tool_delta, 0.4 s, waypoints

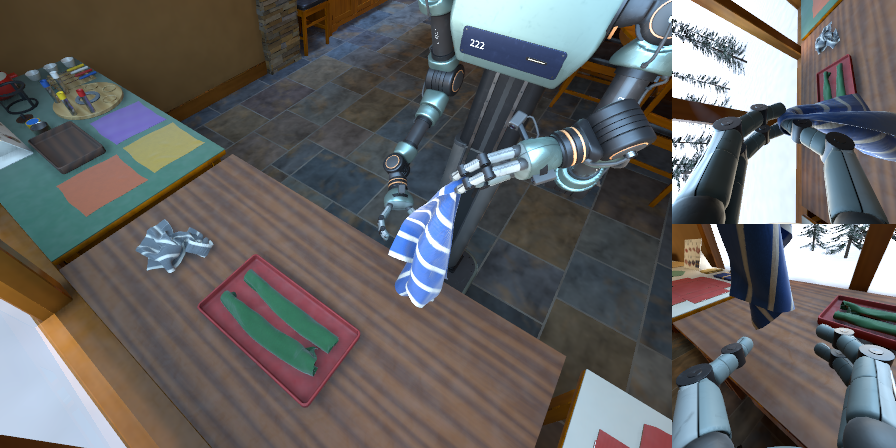R 190 792 585, -2 26 -96, -100 -2 2, 69, tips 0 -44 145, 12 43 146, -12 42 147. L 211 399 404, -92 39 -8, 32 85 42, 0, tips 0 4 142, 12 -6 145, -12 -4 144. Base. Camera 1724, 0 78 62, 100 0 0

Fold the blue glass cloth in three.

R499502501500500500501t500500500i500501500m500500500 L477555528499500500500t500487493i500512494m500509496 B500500500
